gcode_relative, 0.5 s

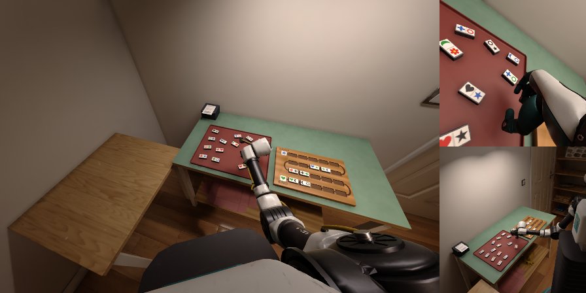R 536 -354 54, 0 0 -100, 74 -68 0, 20, tips 17 22 106, 17 72 108, 6 44 74, -10 40 66, -21 40 59. Base. Camera 69 -20 744, 64 -14 -75, -21 -98 0

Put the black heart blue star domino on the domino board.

G91 G1 X36.2 Y50.5 Z-8.2 A0.0 B0.5 C-3.0 S20.3
M100 (little) 0.5 -1.1 1.4
